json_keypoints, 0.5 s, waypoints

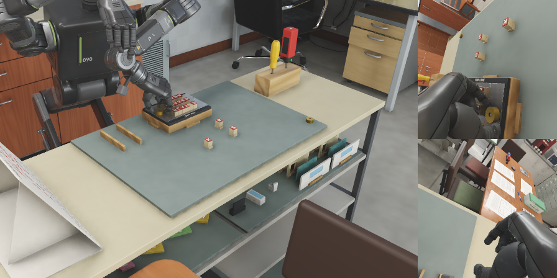R 608 -104 323, 0 0 -100, 100 0 0, 21, tips 15 22 124, 15 72 126, 6 43 74, -10 40 66, -22 39 60. L 504 47 65, -28 19 -94, -56 -83 0, 18, tips 15 -24 125, 15 -70 125, 6 -43 74, -10 -41 66, -21 -40 59. Base. Camera 1717 -582 793, -71 48 -52, 54 84 4
{"right": {"points": [608.8, -103.7, 443.0, 587.9, -103.8, 323.1, 629.0, -103.6, 323.0], "thumb": [15.0, 21.5, 124.1], "index": [15.0, 71.9, 125.7], "middle": [6.1, 43.4, 74.3], "ring": [-9.5, 40.3, 66.1], "little": [-21.6, 38.9, 59.7]}, "left": {"points": [537.6, 24.1, 177.4, 493.3, 31.8, 64.5, 514.6, 63.0, 64.6], "thumb": [15.0, -23.7, 124.5], "index": [15.0, -69.6, 125.4], "middle": [6.4, -43.3, 74.3], "ring": [-9.7, -40.5, 66.3], "little": [-20.9, -39.6, 59.2]}, "base": [0.0, 0.0, 0.000]}

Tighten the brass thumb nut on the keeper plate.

{"right": {"points": [609.1, -103.7, 442.7, 588.2, -104.0, 322.8, 629.2, -103.8, 322.6], "thumb": [14.8, 21.2, 125.1], "index": [14.8, 72.0, 125.7], "middle": [5.7, 43.8, 73.6], "little": [-21.4, 38.9, 59.8]}, "left": {"points": [537.0, 22.7, 177.2, 498.1, 39.4, 64.5, 509.9, 55.5, 64.5], "thumb": [16.1, -34.4, 122.7], "index": [16.1, -60.2, 123.6], "middle": [6.4, -43.3, 73.3], "ring": [-9.7, -40.5, 65.3], "little": [-21.5, -39.5, 58.5]}, "base": [0.2, 0.1, 0.000]}
